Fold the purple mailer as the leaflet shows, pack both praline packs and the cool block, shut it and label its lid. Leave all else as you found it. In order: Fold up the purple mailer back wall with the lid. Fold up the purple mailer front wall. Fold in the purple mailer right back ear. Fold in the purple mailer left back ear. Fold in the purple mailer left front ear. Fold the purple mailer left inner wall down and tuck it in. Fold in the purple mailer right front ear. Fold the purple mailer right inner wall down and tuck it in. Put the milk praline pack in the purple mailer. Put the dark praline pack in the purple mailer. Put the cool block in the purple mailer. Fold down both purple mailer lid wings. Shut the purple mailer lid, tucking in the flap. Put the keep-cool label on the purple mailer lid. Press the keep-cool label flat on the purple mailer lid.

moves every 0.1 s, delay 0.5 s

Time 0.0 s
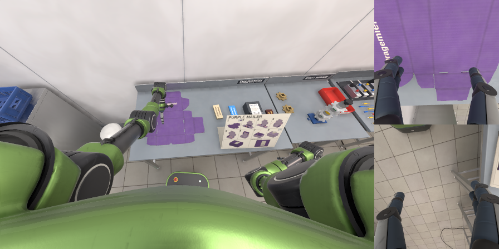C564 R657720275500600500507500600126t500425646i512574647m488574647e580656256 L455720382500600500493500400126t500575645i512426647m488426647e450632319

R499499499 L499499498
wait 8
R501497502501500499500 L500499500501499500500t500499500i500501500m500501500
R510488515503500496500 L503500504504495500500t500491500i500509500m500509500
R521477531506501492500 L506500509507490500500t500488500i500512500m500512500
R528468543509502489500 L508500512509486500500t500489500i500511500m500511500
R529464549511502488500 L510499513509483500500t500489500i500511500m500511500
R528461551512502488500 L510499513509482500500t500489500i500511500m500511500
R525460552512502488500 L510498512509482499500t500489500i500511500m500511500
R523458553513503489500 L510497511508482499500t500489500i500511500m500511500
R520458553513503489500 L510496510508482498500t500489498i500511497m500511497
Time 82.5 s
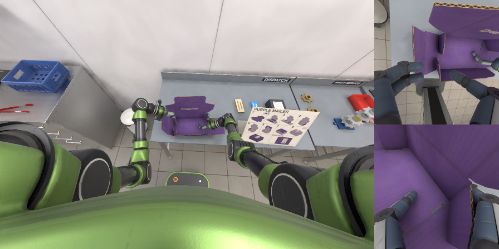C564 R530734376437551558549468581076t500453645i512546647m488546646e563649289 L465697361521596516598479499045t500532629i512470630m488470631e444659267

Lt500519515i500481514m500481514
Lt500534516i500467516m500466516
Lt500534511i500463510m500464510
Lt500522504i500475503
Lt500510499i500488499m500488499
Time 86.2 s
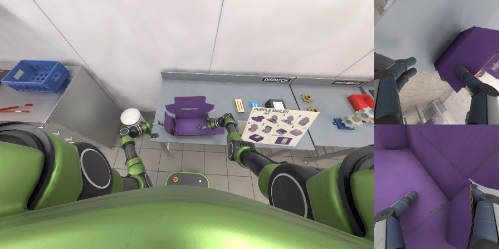C564 R530734376437551558549468581076t500453646i512546647m488546647e563649289 L451717347561576522555440558079t500548646i512452647m488453647e446660253

Ri500498499m500499501 L525496501
L526499500
L528502500
L529505500
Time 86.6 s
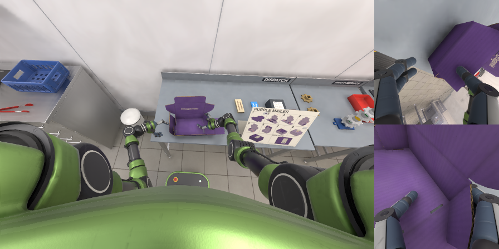C564 R530734376437551558549468581076t500453646i512546647m488546646e563649289 L459714348561576522555440559079t500549646i512452647m488453647e448660249

L529506500t500504500i500496500m500496500
L526509499499501499500t500510500i500492500m500492500
Rt500503500m500501500 L523513498498502498500t500511500
R500507497t500506500 L520515497498503497500t500509500
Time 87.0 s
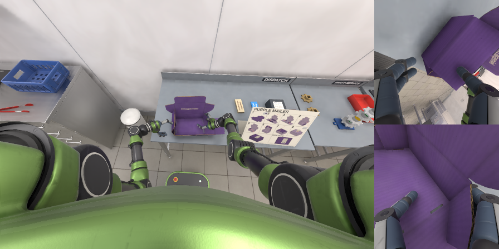C564 R530734376437551558549468581076t500453645i512546646m488546647e563649289 L467713348561576522555440558079t500549645i512452647m488453647e448660246

R500508497t500504500i500496501m500497500 L518516497498503497500t500505500
R501508498t500507500i500493501m500494500 L512512497
R501509499t500506500
Ri500492500 Lt500499501
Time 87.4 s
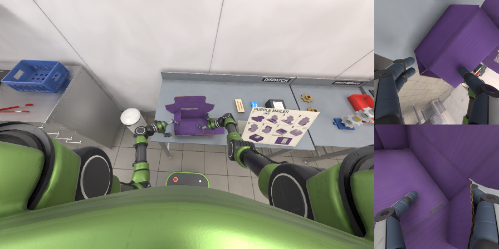C564 R530734376437551558549468581076t500453645i512546646m488546647e563649289 L476715348561576521555440559090t500555645i512448647m488448647e448660244

R501510498 Lt500497501
Lt500496501
Lt500495501
Lt500495500
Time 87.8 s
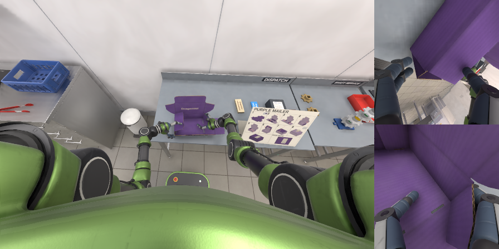C564 R530734376437551558549468581074t500456645i512547646m488547647e563649289 L481720347564575518554439558100t500562645i512445647m488445647e447660246

Lt500494500
Lt500493500
hold
L501501500t500493501
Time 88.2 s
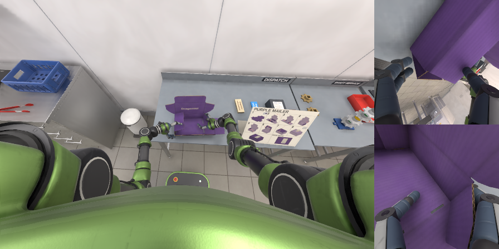C563 R530734376436551558549468581071t500458645i512546646m488546647e563649291 L481720347564574518554439558099t500561645i512445647m488445647e447660246

hold
L501501505t500495501i500501500m500502500
L502502513t500492501i500504500m500505500
L503504516499500504500t500485501i500510501m500510501
L504505513499499509500t500476499i500517500m500517500
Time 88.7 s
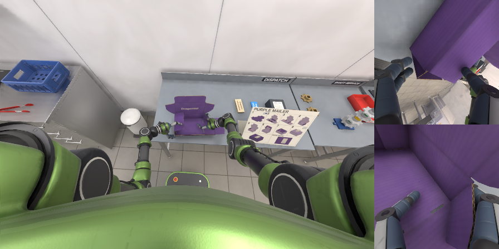C563 R530734376436551558549469581071t500458645i512546646m488546647e563648291 L481720347564574518554439558096t500558645i512445647m488445647e447660247

L504505508499498513500t500471497i500520499m500524499
L504506504499497516500t500475498i500517499m500522500
L504508503499496517500t500474497i500518499m500525499
L505509502499496518500t500478498i500514499m500523499
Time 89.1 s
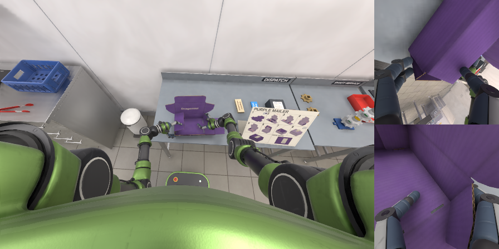C563 R530734377436551558549469581071t500458645i512546646m488546647e563648291 L482720349564574518554439558091t500554645i512447647m488447646e447660248

L505512502497496518500t500476498i500514499m500524499
L505516502496497518500t500477499
R500509498 L504520501495497517500t500474499i500514499m500526499
L504523501494497517500t500474499i500514499m500527499
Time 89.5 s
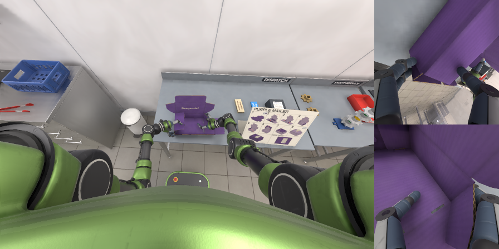C563 R530734377437551559550468581071t500459645i512547646m488547647e563648292 L482720351555581519560446559082t500549645i512454647m488446646e446660248

L504526501494497517500t500469496i500517497m500531497
L503528501493497517500t500468497
L503530500492497517500
L503532500491497517500
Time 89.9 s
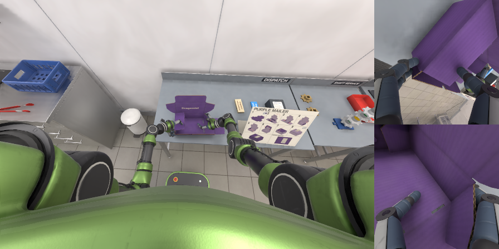C563 R531734378437551559550468581071t500459645i512548646m488547647e564648293 L483720351542587524564453560079t500549643i512458647m488446646e446660245

R501503504499500500500 L501502504499500500500
Lt500465498i500513498m500530497
R501503503500500500500
hold
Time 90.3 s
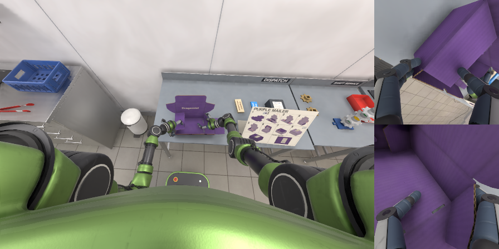C563 R531734378437551559549468581071t500460645i512549646m488548647e564648294 L483720352533590528567457560077t500550642i512463646m488448647e445659243

Lt500474495i500514498m500533496
hold
Lt500479496i500511498m500530496
Lt500484498i500507499m500527497
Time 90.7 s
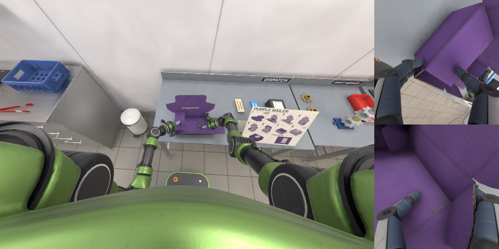C563 R531734378437551558550469581068t500461645i512546646m488546647e564647293 L482718351535588531565453559066t500541644i512466646m488450646e444659239

Lt500491500i500502500m500521498
Lt500497501i500498500m500516499
R498502498501499499500 L502508498499499501500t500499501i500497500
R499499503501495498500t500496501i500495501m500496500 L500508496501498501500t500503502i500494500m500512499
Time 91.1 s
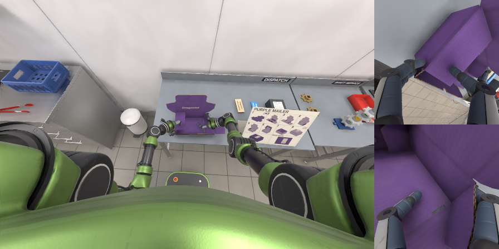C564 R531734377437551558550469581068t500461645i512546646m488546647e564648292 L482718351534589530566454559053t500532643i512471646m488453647e444659239

R500498506502492496500t500493501i500498501m500498500 L498508495504496501500t500508503i500491501m500507500
R500499506t500492501i500500501m500499500 L496507494506495500500t500514502i500487501m500501500
R500502503t500493500m500501500 L495506494506494499500t500510502i500491501m500501500
R499506500t500493500 L495505494504494495500t500514501i500490500m500493500
